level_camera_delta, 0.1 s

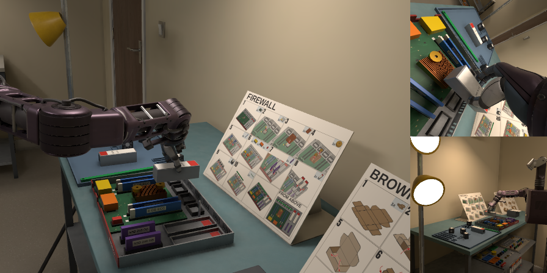R -61 440 970, 28 95 13, -40 0 92, 31, tips 13 17 105, 20 61 105, 5 61 106, -8 35 47, -18 35 43. Base. Camera 554, 1 34 94, 100 -4 0

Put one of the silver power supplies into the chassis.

R519500446500500500485t502521494i499489497m500489496r500499501l500500500 B500500500
